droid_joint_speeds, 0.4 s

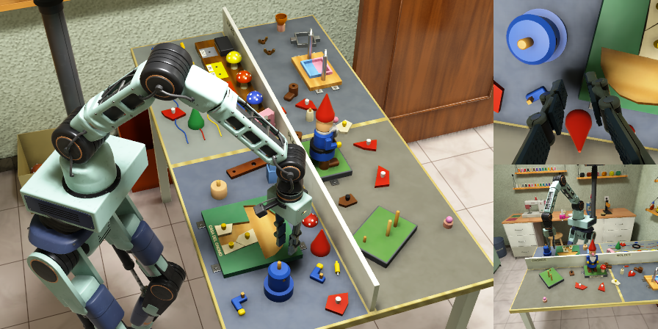R joints 2 40 12 98 -12 44 -51, 541 63 105, -1 0 -100, -92 40 1, 28. Torso joints 391. Base. Camera 868 -995 1441, -27 67 -69, 93 36 -2

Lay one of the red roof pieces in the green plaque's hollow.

[-0.06, 0.42, -0.25, -0.86, 0.23, 0.41, 0.67, 0.80, 0.000, 0.000, 0.000, 0.000]
